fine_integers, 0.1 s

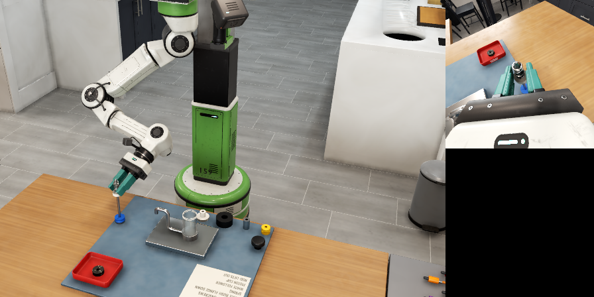R 807 -22 143, 80 -32 -50, -37 -93 0, 28. Base. Camera 1951 704 1078, -82 -27 -51, -32 95 2
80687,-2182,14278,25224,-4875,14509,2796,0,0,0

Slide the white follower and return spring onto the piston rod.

80705,-2186,10144,25253,-4872,14488,105,-4,-1,0
